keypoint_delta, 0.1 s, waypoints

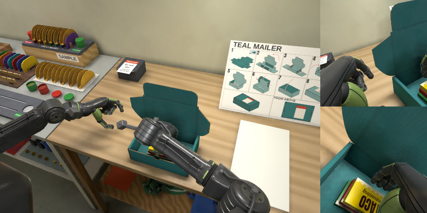R -44 680 505, 0 100 0, 36 0 93, 63, tips 14 7 125, 21 86 126, 4 85 125, -13 86 122, -28 84 110. L -210 614 585, 57 82 -3, -49 31 -82, 38, tips 16 -10 122, 15 -83 121, 6 -43 74, -9 -40 66, -21 -39 59. Base. Camera 1580, -5 69 72, 100 7 0

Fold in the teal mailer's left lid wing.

R514469492497500492502501509t501496500i500504500m500504500r500504500l500505500 L516504530505497502501499495t500503498i500497498m500499500r499500500l500500501 B500500500
